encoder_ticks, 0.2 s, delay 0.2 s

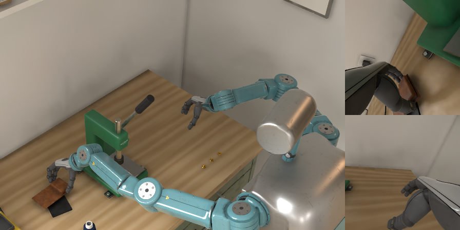R joints 98 36 -79 113 47 -90 118, 581 -106 151, 26 38 -89, 82 -57 0, 75, tips 15 2 124, 21 92 126, 4 92 125. L joints 88 21 -60 28 36 -56 7, 755 395 36, -1 37 -93, -100 -5 0, 65, tips 14 -8 124, 20 -87 125, 4 -88 126. Torso joints 242. Camera -358 1148 1541, 47 -58 -66, -75 -66 5
3160,2452,1145,3332,2585,1024,3387,75,15,2,124,21,92,126,4,92,125,3050,2284,1368,2364,2461,1407,2122,65,14,-8,124,20,-87,125,4,-88,126,242

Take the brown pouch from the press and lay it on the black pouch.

3160,2452,1145,3332,2585,1024,3387,75,15,2,124,21,92,126,4,92,125,3051,2284,1368,2362,2462,1407,2121,81,15,0,124,21,-97,126,4,-93,126,242
